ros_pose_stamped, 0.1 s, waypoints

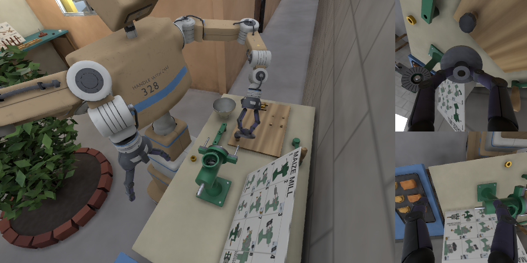R 329 -319 299, 0 0 -100, 0 100 0, 126, tips 0 -74 146, 0 74 147. L 427 121 128, 11 -62 -77, 60 67 -45, 24, tips 0 21 146, 0 -20 146. Base. Camera 656 -426 754, -48 50 -72, 81 58 -14
right_pose: {position: {x: 0.3288, y: -0.3189, z: 0.2987}, orientation: {x: 0.000, y: -1.000, z: 0.000, w: 0.001}}
right_gripper: {position: 0.1261}
right_thumb: {thumb_x: 0.0000, thumb_y: -0.0744, thumb_z: 0.1461}
right_index: {index_x: 0.0000, index_y: 0.0737, index_z: 0.1467}
left_pose: {position: {x: 0.4274, y: 0.1205, z: 0.1280}, orientation: {x: 0.281, y: 0.899, z: -0.297, w: 0.156}}
left_gripper: {position: 0.0244}
left_thumb: {thumb_x: 0.0000, thumb_y: 0.0214, thumb_z: 0.1457}
left_index: {index_x: 0.0000, index_y: -0.0196, index_z: 0.1462}
base: {forward: 0.0000, left: 0.0000, turn_left: 0.000}

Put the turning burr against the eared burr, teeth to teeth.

right_pose: {position: {x: 0.3288, y: -0.3194, z: 0.2985}, orientation: {x: 0.000, y: -1.000, z: 0.000, w: 0.000}}
right_index: {index_x: 0.0000, index_y: 0.0736, index_z: 0.1468}
left_pose: {position: {x: 0.4140, y: 0.1022, z: 0.1434}, orientation: {x: 0.270, y: 0.864, z: -0.375, w: 0.198}}
left_gripper: {position: 0.0095}
left_thumb: {thumb_x: 0.0000, thumb_y: -0.0014, thumb_z: 0.1363}
left_index: {index_x: 0.0000, index_y: 0.0135, index_z: 0.1300}
base: {forward: 0.0001, left: 0.0001, turn_left: 0.000}
